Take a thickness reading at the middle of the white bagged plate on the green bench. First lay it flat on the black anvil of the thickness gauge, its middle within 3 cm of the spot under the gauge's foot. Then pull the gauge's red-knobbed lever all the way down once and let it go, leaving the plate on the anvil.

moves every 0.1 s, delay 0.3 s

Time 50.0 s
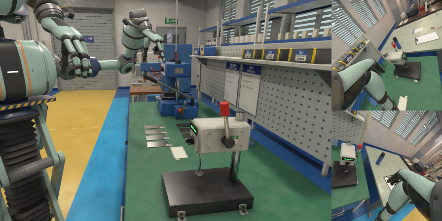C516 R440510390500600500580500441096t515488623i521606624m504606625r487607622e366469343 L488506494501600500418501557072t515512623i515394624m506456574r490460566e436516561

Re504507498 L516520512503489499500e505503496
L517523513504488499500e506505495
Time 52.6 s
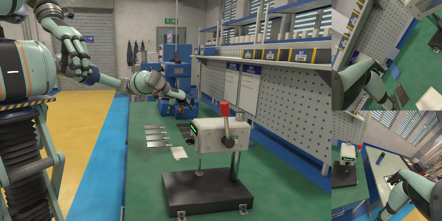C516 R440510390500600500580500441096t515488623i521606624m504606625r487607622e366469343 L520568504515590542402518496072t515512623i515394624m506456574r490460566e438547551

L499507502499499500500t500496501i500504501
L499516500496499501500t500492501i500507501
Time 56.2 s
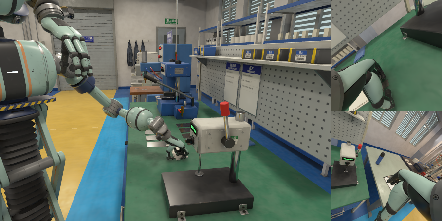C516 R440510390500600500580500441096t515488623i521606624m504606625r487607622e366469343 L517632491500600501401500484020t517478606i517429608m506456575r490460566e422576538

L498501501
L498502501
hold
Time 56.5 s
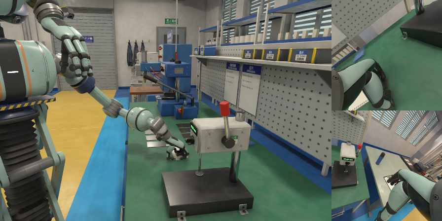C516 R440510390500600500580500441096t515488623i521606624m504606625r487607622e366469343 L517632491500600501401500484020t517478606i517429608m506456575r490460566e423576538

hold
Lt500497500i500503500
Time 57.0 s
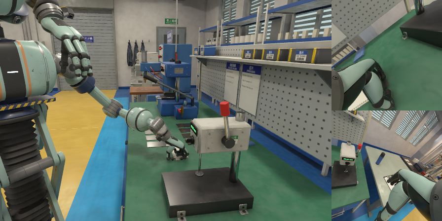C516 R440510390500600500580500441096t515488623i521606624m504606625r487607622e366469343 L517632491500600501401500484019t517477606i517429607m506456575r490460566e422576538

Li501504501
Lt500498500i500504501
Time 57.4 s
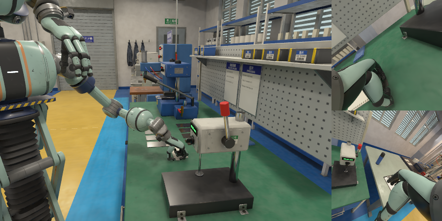C516 R440510390500600500580500441096t515488623i521606624m504606625r487607622e366469343 L517633491500600501401500484012t517472606i518435607m506456575r490460566e422576538

Lt500497500i500505500
Li500502500
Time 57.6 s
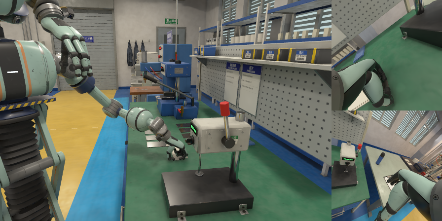C516 R440510390500600500580500441096t515488623i521606624m504606625r487607622e366469343 L517632491500600500401500484008t517470606i518438608m506457575r490460566e422576538

Lt501497498i501504498m500500499r500500499
Lm500500497r500500498
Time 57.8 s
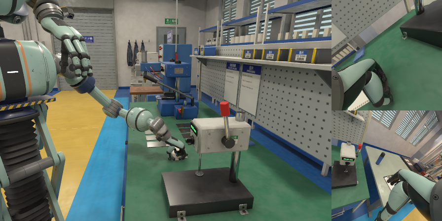C516 R440510390500600500580500441096t515488623i521606624m504606625r487607622e366469343 L517632491500600500401500484007t517470607i518440608m506457575r490460566e422576538

L499499501t501496498i501505498r500500497
L499496501t500497498m500500498
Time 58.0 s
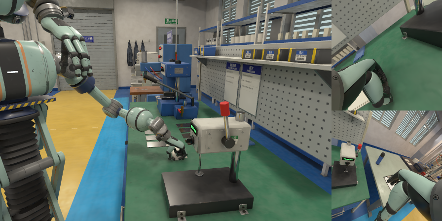C516 R440510390500600500580500441096t515488623i521606624m504606625r487607622e366469343 L517632491500600500401500484006t517469607i518440608m506457574r490460566e422576538

L499490501
L499483501
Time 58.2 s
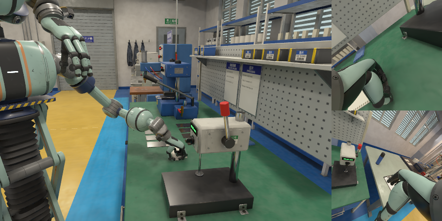C516 R440510390500600500580500441096t515488623i521606624m504606625r487607622e366469343 L516632491500600501401500484006t518469607i518440608m506456572r490460564e422576538

L499478500
L499476500
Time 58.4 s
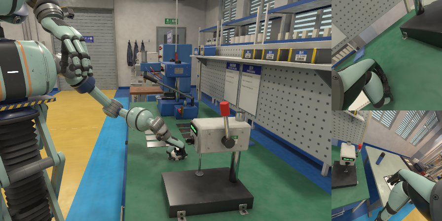C516 R440510390500600500580500441096t515488623i521606624m504606625r487607622e366469343 L517630491500600501401500484005t518468606i518440608m506456572r490460563e423576538

L499476500
L499477500
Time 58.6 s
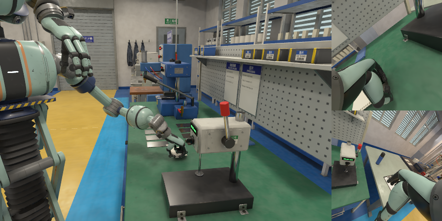C516 R440510390500600500580500441096t515488623i521606624m504606625r487607622e366469343 L517625491500600500401500484005t519468606i518440608m506456571r490460563e423575539

L499481500
L499487500
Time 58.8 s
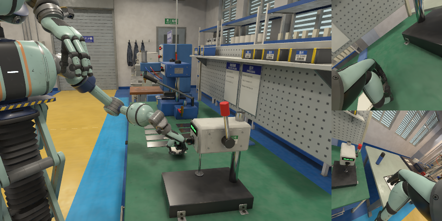C516 R440510390500600500580500441096t515488623i521606624m504606625r487607622e366469343 L517621491500600500401500484005t519468606i518439609m506456571r490460563e424573540

L499493501
hold
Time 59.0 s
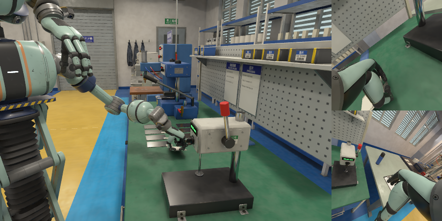C516 R440510390500600500580500441096t515488623i521606624m504606625r487607622e366469343 L517617490500600500401500484005t519468606i518439609m506456571r490460563e425572541

hold
hold
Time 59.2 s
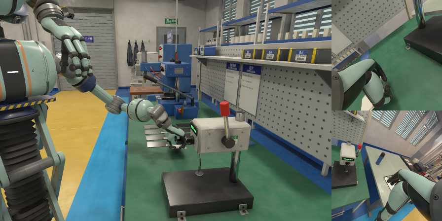C516 R440510390500600500580500441096t515488623i521606624m504606625r487607622e366469343 L517615490500600500401500484005t519468606i518439609m506456571r490460563e425572541

L498498498
L497498494
L496498488
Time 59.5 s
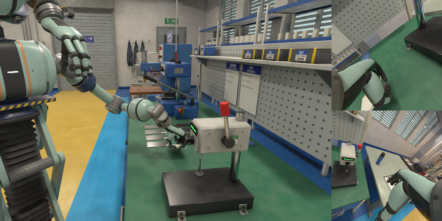C516 R440510390500600500580500441096t515488623i521606624m504606625r487607622e366469343 L517615490500600500401500484005t519468606i518439609m506456571r490460563e425572541

L495498482e513505481
L495497475
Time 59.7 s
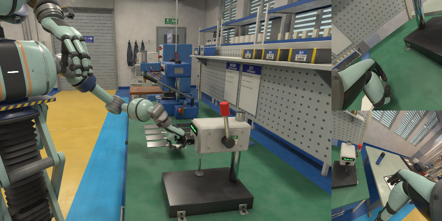C516 R440510390500600500580500441096t515488623i521606624m504606625r487607622e366469343 L516615488500600500401500484005t519468606i518439609m506456571r490460563e426572540

L494496470
L493496466
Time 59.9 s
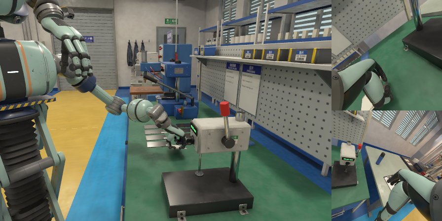C516 R440510390500600500580500441096t515488623i521606624m504606625r487607622e366469343 L516615485500600500401500484005t519468606i518439609m506456571r490460563e427573538

L493495464
L494495465
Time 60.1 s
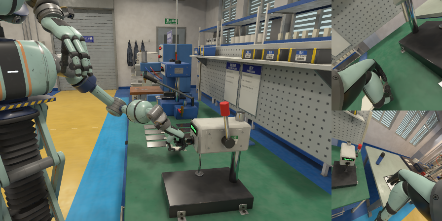C516 R440510390500600500580500441096t515488623i521606624m504606625r487607622e366469343 L515614478500600500401500484005t519468606i518439609m506456571r490460563e429575534

L494496465500501500500
L493496465
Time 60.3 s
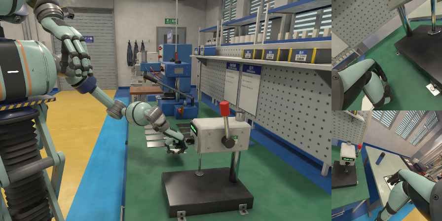C516 R440510390500600500580500441096t515488623i521606624m504606625r487607622e366469343 L513613468500600500401500484005t519468606i518439609m506456571r490460563e431577528

L493496465
L493496464
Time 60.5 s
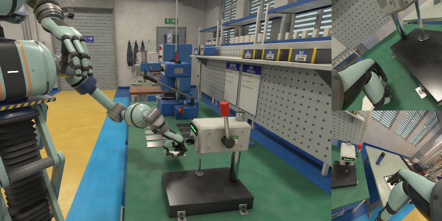C516 R440510390500600500580500441096t515488623i521606624m504606625r487607622e366469343 L513613462500600501401500484005t519468606i518439609m506456571r490460563e433579522

L494496464
L495497464
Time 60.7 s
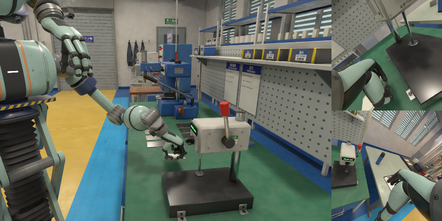C516 R440510390500600500580500441096t515488623i521606624m504606625r487607622e366469343 L511612454500600500401500485005t519468606i518439609m506456571r490460563e434581516

L497499464
L499501465t498498499i501506496m500500499e511497461
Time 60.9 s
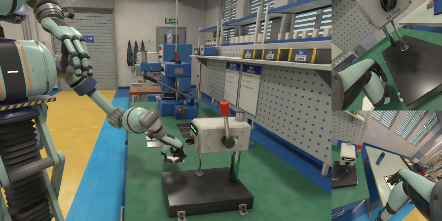C516 R440510390500600500580500441096t515488623i521606624m504606625r487607622e366469343 L510611443500600500401500485005t519468606i518439609m506456571r490460563e435582509

L500502464e511495461
L501503464
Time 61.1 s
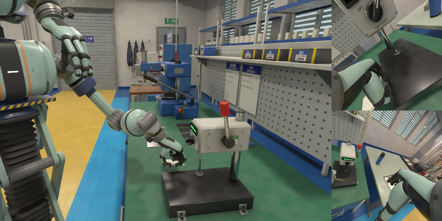C516 R440510390500600500580500441096t515488623i521606624m504606625r487607622e366469343 L510612437500600501401500485005t519468606i518439609m506456571r490460563e437582501

L502504465
L503504465
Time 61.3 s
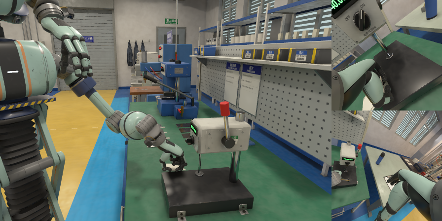C516 R440510390500600500580500441096t515488623i521606624m504606625r487607622e366469343 L510613427500600501401500485005t518468606i518439609m506456571r490460563e438582495

L506505466
L513505470
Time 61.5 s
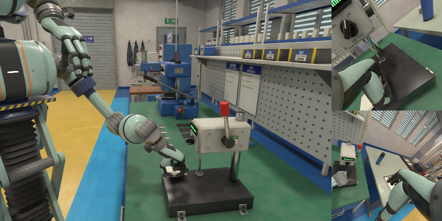C516 R440510390500600500580500441096t515488623i521606624m504606625r487607622e366469343 L511614421500600501401500485005t518469607i518440608m506456571r490460563e439581487

L521505475
L527504483t500496498i501505498r500499499
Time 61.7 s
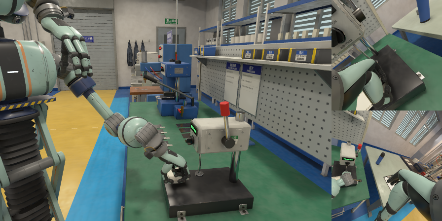C516 R440510390500600500580500441096t515488623i521606624m504606625r487607622e366469343 L512615413499600501401500485005t518469607i518440608m506457571r490460563e440579479

L528502491t500495497i501506498
L524502497
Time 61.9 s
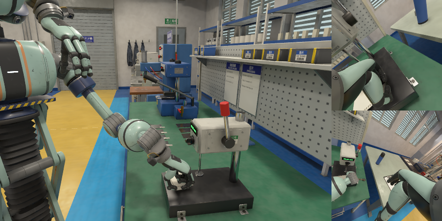C516 R440510390500600500580500441096t515488623i521606624m504606625r487607622e366469343 L519617406499600501401500485005t518468607i518440607m506457570r490460563e442576472

R498499502 L518503500t500496499i500504499m500500499r500500499
L511503501499500499500t499502502i499499502m500500504r500501504
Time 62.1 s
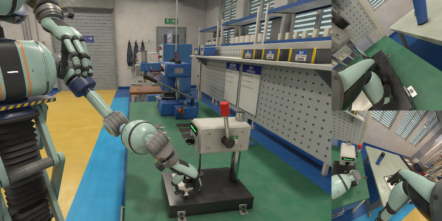C516 R440510390500600500580500441096t515488623i521606624m504606625r487607622e366469343 L524617404499600501401499485000t518465605i519444606m506457570r490459563e445572467

L504503501t500499502i500501502r500501504
L500502502t499498502i500503502
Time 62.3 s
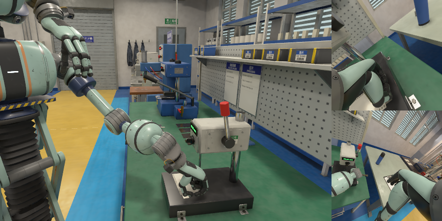C516 R440510390500600500580500441096t515488623i521606624m504606625r487607622e366469343 L529618404499600501401499485000t518463604i519446605m506457570r490459562e446569464

Lt500496501
Lt500496500
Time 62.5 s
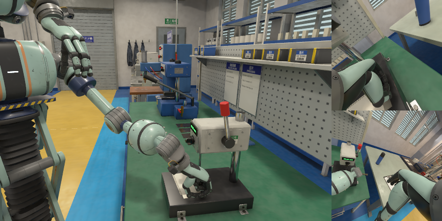C516 R440510390500600500580500441096t515488623i521606624m504606625r487607622e366469343 L530619404500600500401500485000t518464606i519446607m506457573r490460565e447568463

R498500501 L497498502t500501500i499495500
L497495502t500505499i499492499
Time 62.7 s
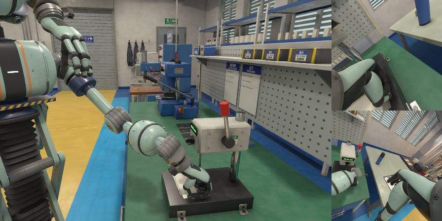C516 R440510390500600500580500441096t515488623i521606624m504606625r487607622e366469343 L530620404500600500401500485000t517461607i519448608m506457574r490460566e447568463

L497493502t500509501i499489500
R499499501 L494491502t500510501i499489500
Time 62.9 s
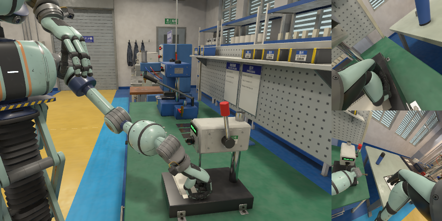C516 R440510390500600500580500441096t515488623i521606624m504606625r487607622e366469343 L530620404500600500401500485000t517462607i519446608m506457574r490460566e447568463

L489491502500499500500t500510500i499489500
L483494502500498500500t499509500i499492499
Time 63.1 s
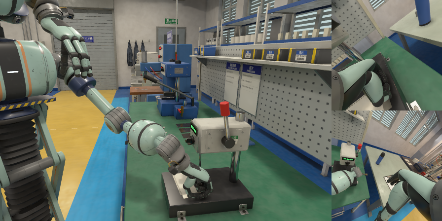C516 R440511390500600500580500441096t515488623i521606624m504606625r487607622e366469342 L530618404500600500401500485005t517467607i518439608m506457574r490460566e447568464

L479498503500497500500i499495500
L480499503500497500500t499503500
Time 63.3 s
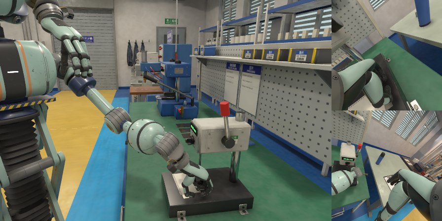C516 R440510390500600500580500441096t515488623i521606624m504606625r487607622e366469342 L528617404500600500401500484012t517472607i518433608m506457574r490460566e446569465

L483499502500498500500
L488499501
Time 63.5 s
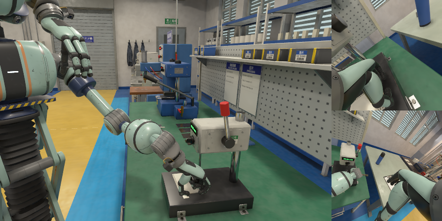C516 R440510390500600500580500441096t515488623i521606624m504606625r487607622e366469342 L523617404500600500402500481020t517477607i517429608m506457574r490460566e444572466

L492499501500499500500
hold
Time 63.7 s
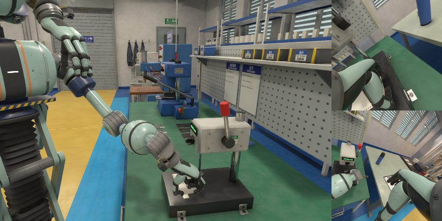C516 R440510390500600500580500441096t515488623i521606624m504606625r487607622e366469342 L520617404500600500402500480020t516478607i517429608m506457574r490460566e443574467

hold
hold
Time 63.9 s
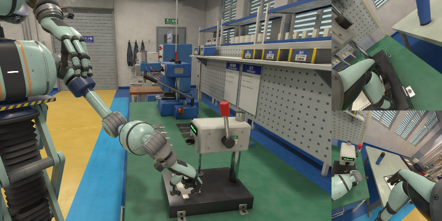C516 R440510390500600500580500441096t515488623i521606624m504606625r487607622e366469342 L519616404500600500402500480020t516478607i517429608m506457574r490460566e442575468

L498500501
L498502501
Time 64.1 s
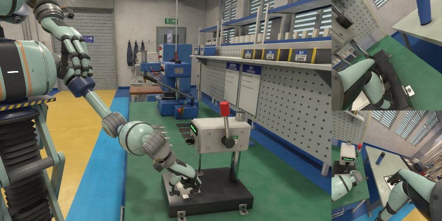C516 R440510390500600500580500441096t515488623i521606624m504606625r487607622e366469342 L519617404500600500402500479020t516478607i517429608m506457574r490460566e442575468

L499505502
L499507502
L498506501
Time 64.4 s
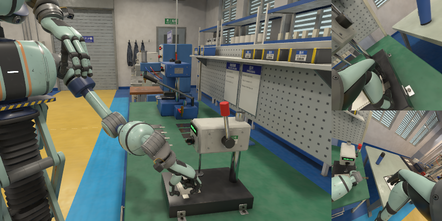C516 R440510390500600500580500441096t515488623i521606624m504606625r487607622e366469342 L519618404500600500402500480020t516478607i517429608m506457574r490460566e442575467

L498504501
hold
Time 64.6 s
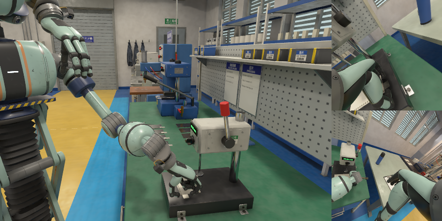C516 R440510390500600500580500441096t515488623i521606624m504606625r487607622e366469342 L519620404500600500402500479020t516478607i517429608m506457574r490460566e442575467

hold
L498500501
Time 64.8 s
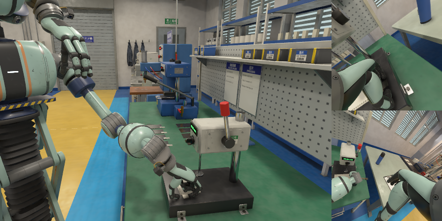C516 R440510390500600500580500441096t515488623i521606624m504606625r487607622e366469342 L519620404500600500402501479020t516478607i517429608m506457574r490460566e441575467

L499501501t500498500i500502500
Lt501495500i501505500
L498501501
Li501504501
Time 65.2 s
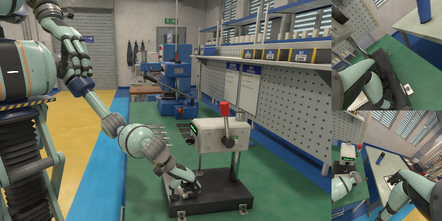C516 R440510390500600500580500441096t515488623i521606624m504606625r487607622e366469342 L519620404501600500402501479019t516477607i517430607m506457574r490460566e441575467

Li500504501
Lt500498500i500505501
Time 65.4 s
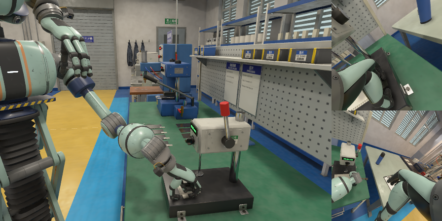C516 R440510390500600500580500441096t515488623i521606624m504606625r487607622e366469342 L519620404501600500402501480014t517474606i518433607m506457574r490460566e441575467

Lt500498500i500505500
Lt500497500i500505500
